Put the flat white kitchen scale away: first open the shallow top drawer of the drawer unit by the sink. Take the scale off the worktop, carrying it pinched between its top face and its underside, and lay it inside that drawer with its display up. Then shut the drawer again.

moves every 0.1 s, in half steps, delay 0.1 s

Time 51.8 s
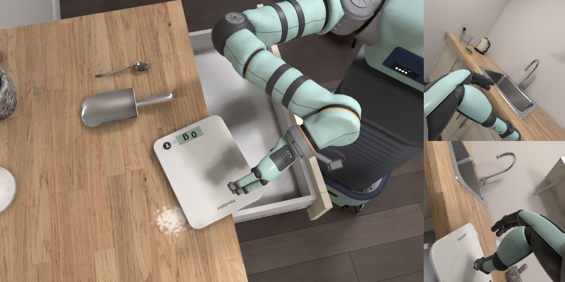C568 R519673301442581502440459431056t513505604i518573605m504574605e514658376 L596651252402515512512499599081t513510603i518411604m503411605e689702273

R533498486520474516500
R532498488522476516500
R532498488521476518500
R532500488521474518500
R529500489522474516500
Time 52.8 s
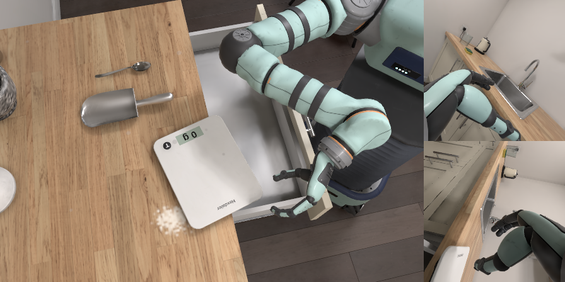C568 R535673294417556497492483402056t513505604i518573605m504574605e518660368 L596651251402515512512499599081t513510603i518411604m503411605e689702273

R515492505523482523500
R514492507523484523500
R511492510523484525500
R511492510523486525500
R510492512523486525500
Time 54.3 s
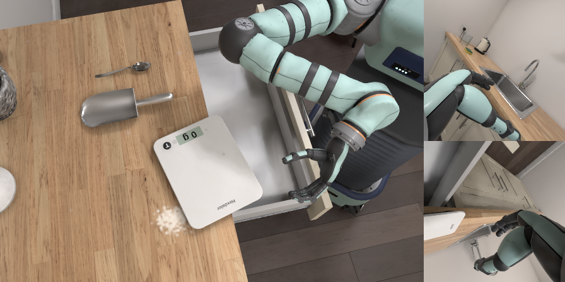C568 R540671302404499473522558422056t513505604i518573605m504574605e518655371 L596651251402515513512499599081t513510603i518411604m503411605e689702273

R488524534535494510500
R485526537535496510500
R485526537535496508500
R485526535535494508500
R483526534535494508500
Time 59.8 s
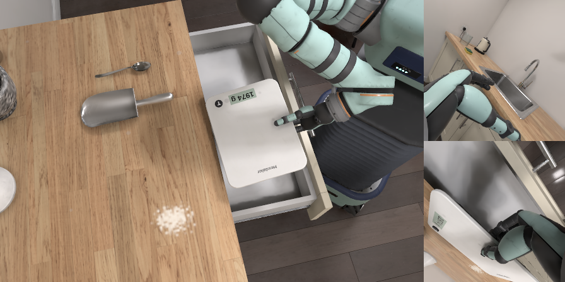C568 R540684335403497475497600499008t513525605i519546606m504547605e527628374 L596651251402515513512499599081t513510603i518411604m503411605e689702273

R519494513500506500500
hold
hold
R501496503499500502500
hold
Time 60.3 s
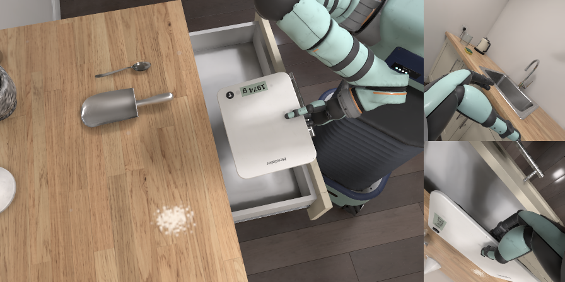C568 R544683338402497480497600500008t513525605i519546606m504547605e532624372 L596651251402515512512499599081t513510603i518411604m503411605e689702273

R499500502501500498500
R495508502502500490500
R493514502502500484500
R489520500504500478500
R487524500505500474500
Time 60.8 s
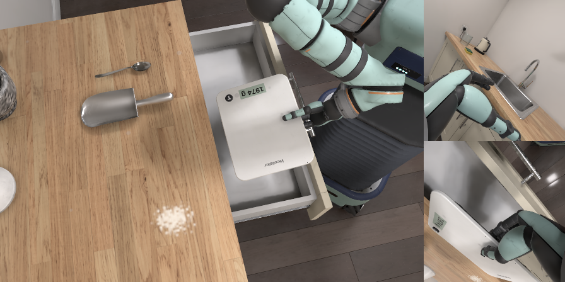C568 R543686338402505480505600501008t513525605i519546606m504547605e528627374 L596651251402515512512499599081t513510603i518411604m503411605e689702273

R487524500505500474500t504528487i498482491m500493497
R485524501503500474500
R483526500503500474500 L503496503
R474532497502500482500
R458538493501498498500
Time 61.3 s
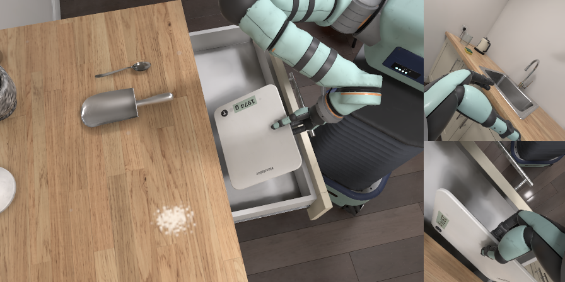C568 R539695338407532482532595506008t514526605i516547606m504547605e517640383 L596651252402515512512499599081t513510603i518411604m503411605e689702273

R445540493499498508500
R443540492498500512500
R443540492497500514500
R443540492497498514500
R443540492496498511500
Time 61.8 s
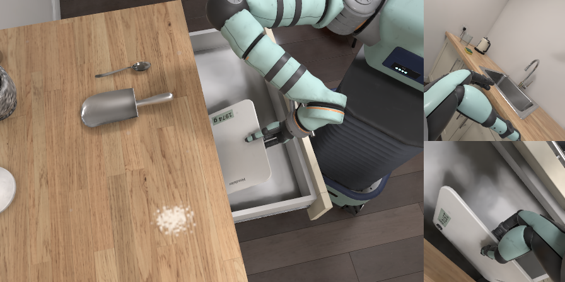C568 R524707334406529482528596506008t514526605i516547606m504547605e511653389 L596651252402515512512499599081t513510603i518411604m503411605e689702273

R446540491497500509500
R458534493498500506500
R477526498499498496500
R492520499502498490500t502527488i500480491
R496514499502500488500
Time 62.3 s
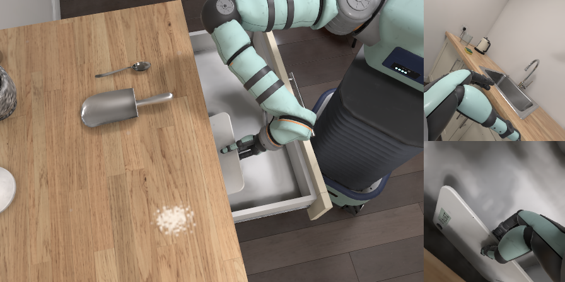C568 R511718332405526481526597505008t514526605i516547606m504547605e509662394 L596651251402515512512499599081t513510603i518411604m503411605e689702273

R498514499500500487500
R497514501500500487500
R497508501501500492500
hold
Ri498479490m500490495
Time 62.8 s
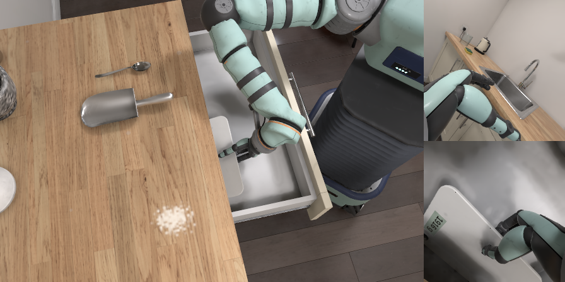C568 R510723332409537482536593507008t513528604i518548606m504549606e508664396 L596651252402515512512499599081t513510603i518411604m503411605e689702273

hold
hold
R499498502501500498500t501513496i499489496m500495498
Rt500501500i499500500m501500500
Rt500499500i499501500m501501500
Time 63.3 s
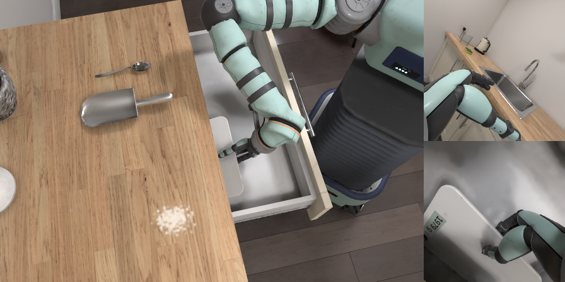C568 R510723332409537482536593507008t513527604i519548606m503549606e508664396 L596651252402515512512499599081t513510603i518411604m503411605e689702273

R502496501t500498500i499501500m501501500
Ri500501499m500501499
Rt500497500i500501499m500502499
Rt500492500i500510498m500508499
Rt500488500i500515497m499513498
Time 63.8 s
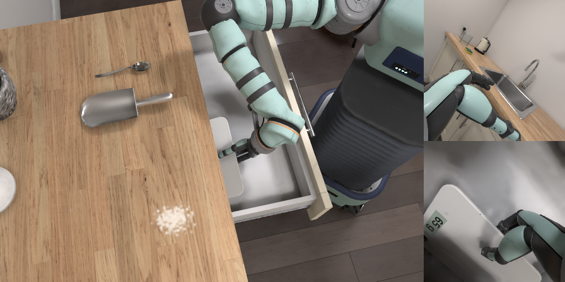C568 R510724332409538482537593508015t513525604i518553607m504553606e508664396 L596651252402515512512499599081t513510603i518411604m503411605e689702273

Rt500491500i500514497m499513498
Rt500496501m499509498
Rt500499500i499502499
Ri500497501m500503499
Ri500495502
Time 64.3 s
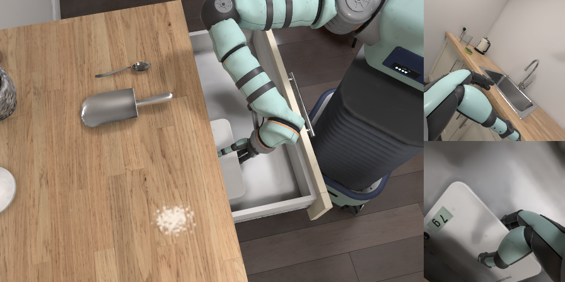C568 R510723332409537482537593507039t513515605i518568603m503566604e508664396 L596651252402515512512499599081t513510603i518411604m503411605e689702273

Rm500502500
Rm500502500
Ri500497500m500501500
R509498503501500498500m500501501
R523498506503500492500i500497500m500501501
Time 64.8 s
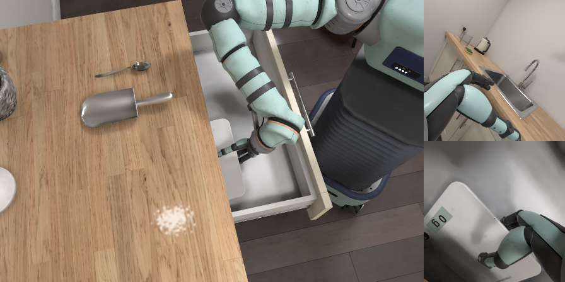C568 R510723332409538482537593507036t513515604i518564605m503565604e508664396 L596651252402515512512499599081t513510603i518411604m503411605e689702273

R531496507502500490500m500501501
R533496508502500490500i500497500
R533496508502500488500
R536494507502500488500m500500501
R536494507502500488500m500499500
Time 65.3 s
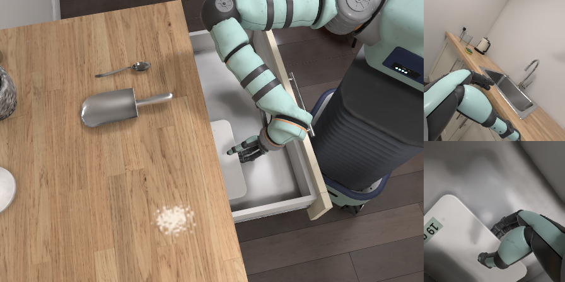C568 R518724334413547483546588509036t513515604i518563606m503565605e508663395 L596651252402515512512499599081t513510603i518411604m503411605e689702273

R534494506502500488500
R528478504501502492500i500501499m500498499
R521450501501504498500i500502500m500499500
R516426497501506504500
R513412494498508510500
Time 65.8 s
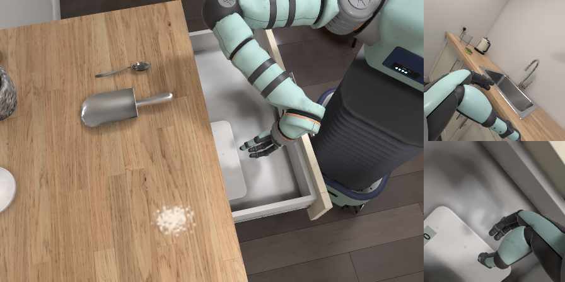C568 R526716334416552485552585510035t513515604i518563605m503563605e509659393 L596651252402515512512499599081t513510603i518411604m503411605e689702273

R513408494498508510500
R512412496498508510500
R510426497499506508500
R507446498500504506500
R504468499501504504500
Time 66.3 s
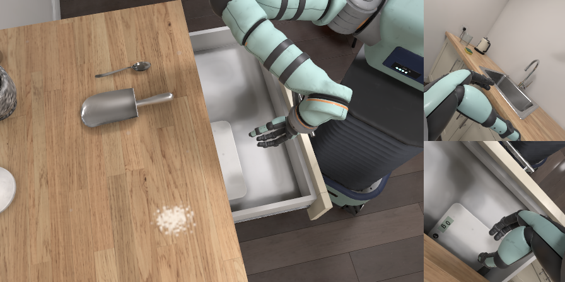C568 R529694333411545489545589505035t513515604i518563606m503563605e513645390 L596651252402515512512499599081t513510603i518411604m503411605e689702273

R502486501
hold
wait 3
R499496502
hold
hold
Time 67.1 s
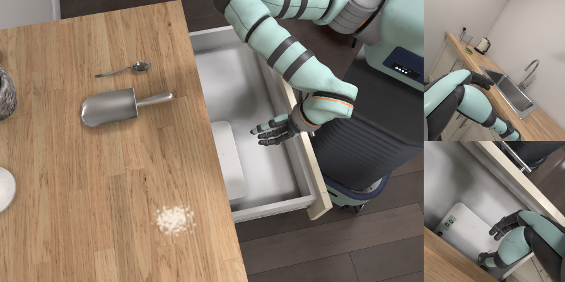C568 R529692333411544491544590505035t513515604i518563606m503563605e514643390 L596651252402515512512499599081t513510603i518411604m503411605e689702273

hold
R523498502501502504500
R549498501499506508500
R572494501500508513500
R591494501501510515500
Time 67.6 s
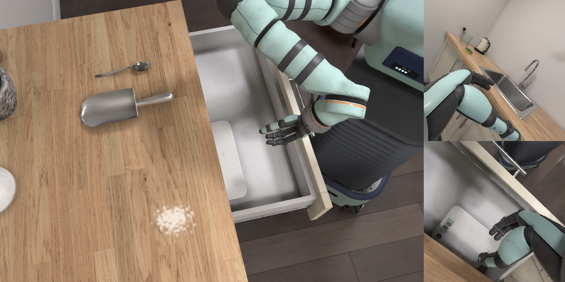C568 R536692333409540493540592503035t513515604i518563606m503563605e516640385 L596651252402515512512499599081t513510603i518411604m503411605e689702273

R599494502501512515500
R601494503500512517500
R601496503500512517500e597462409
R597504501499512515500
R584530498500510513500
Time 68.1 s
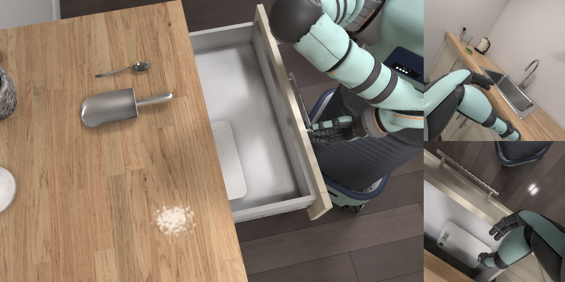C568 R563691334403523503523597500035t513515604i518563606m503563605e539626361 L596651251402515512512499599081t513510603i518411604m503411605e689702273

R565558496500510511500
R536580494500508506500
R508592495499504502500
R497594497500502500500e499586457 Le496502501
R497586497500500500500e493584466
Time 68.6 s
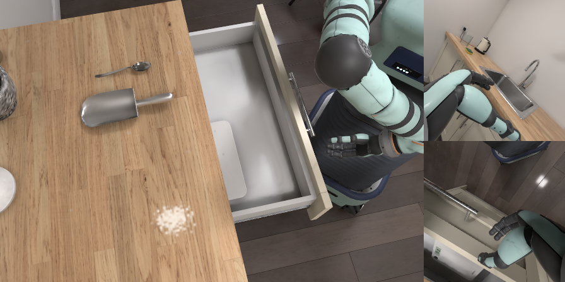C568 R574710333402514511514599499035t513515604i518563606m503563605e558634343 L596651251402515512512499599081t513510603i518411604m503411605e689702273

R497564497500500500500
R496542499
R482520498
R465504496
R459498496
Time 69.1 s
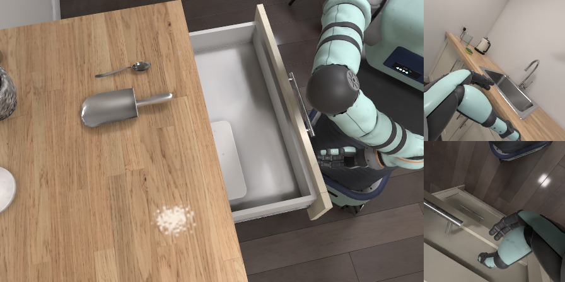C568 R571723331402513511513599499035t513515604i518563606m503563605e558648338 L597651251402515512512499599081t513510603i518411604m503411605e689702273

R457498495
R448498492
R429498489
R411498487t498499501e424518545
R401498485e421522552
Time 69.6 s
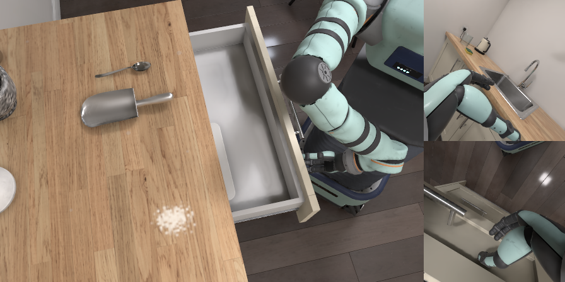C568 R557723328402514511514599499034t514516604i518563606m503563605e546649343 L597651251402515512512499599081t513510603i518411604m503411605e689702273

R398498487t497499501e430526553
R401498485
R402498484t498499500
R402496484
R401496485
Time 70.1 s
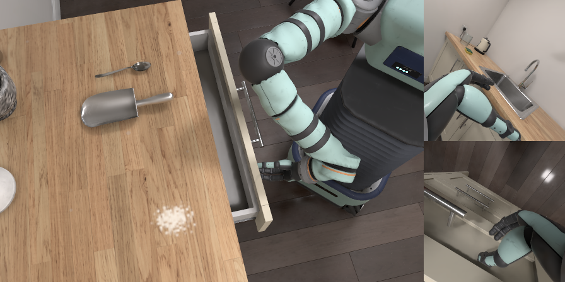C568 R530723323402514512514599499034t513516605i518563606m503563605e527654357 L597651251402515512512499599081t513510603i518411604m503411605e689702273

R405498487t497498500
R415498488
R428498489
R448496492t499498500
R465496496
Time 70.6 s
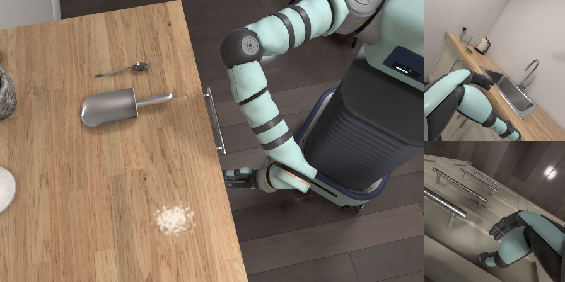C568 R507724318402514512514599499035t512516605i518563606m503563605e518660368 L596651252402515512512499599081t513510603i518411604m503411605e689702273

R475498497
R477496498t500499500
R477496498t501500500
R482498498
R485498501
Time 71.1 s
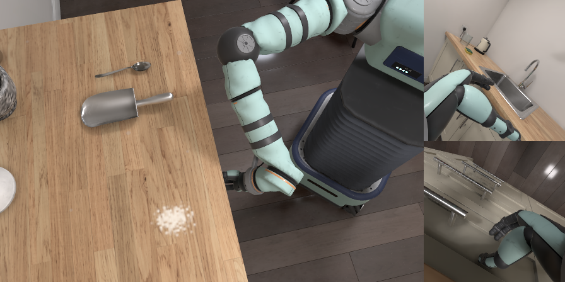C568 R501723317402514511514599499035t513516604i518563606m503563605e517661370 L597651252402515512512499599081t513510603i518411604m503411605e689702273

hold
hold
hold
R504498499t498496501i500503500m500503500
R524496498t498489501i500508500m500508500
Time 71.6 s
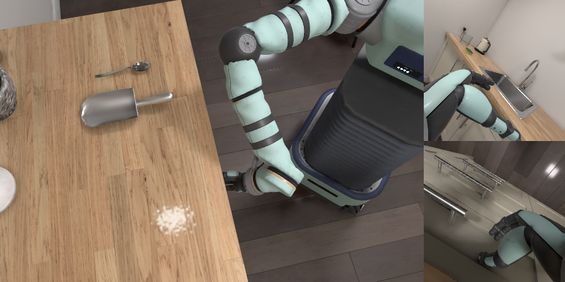C568 R500723316401513511513599499034t514516604i518563606m503563605e517662370 L597651251402515512512499599081t513510603i518411604m503411605e689702273

R555492496t499484500i500514500m500514500
R577488492t500485500i500515500m500515500
R580488491
R573490492
R555492494
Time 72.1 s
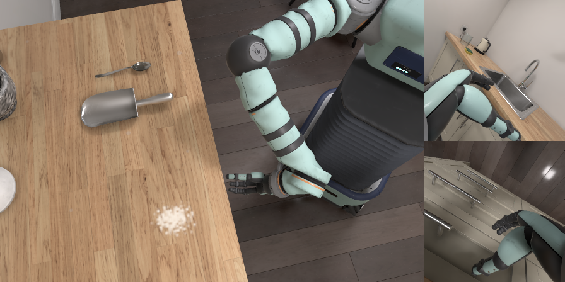C568 R517722314402514511514599499069t512498605i518580606m503580606e522659363 L597651252402515512512499599081t513510603i518411604m503411605e689702273

R535494498
R517496500
Rt500501500
hold
hold
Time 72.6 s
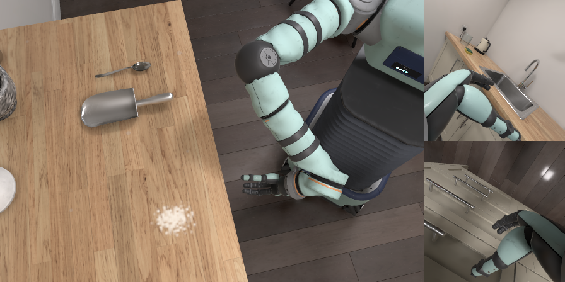C568 R523721313402514511514599499070t513498605i518581606m503581606e526657358 L596651252402515512512499599081t513510603i518411604m503411605e689702273

hold
hold
hold
hold
hold
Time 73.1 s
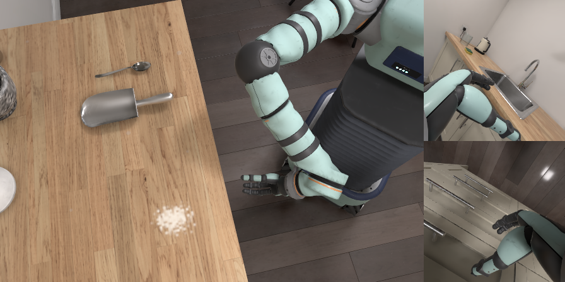C568 R523721313402514511514599499070t513498605i518581606m503581606e526657358 L596651251402515512512499599081t513510603i518411604m503411605e689702273

done
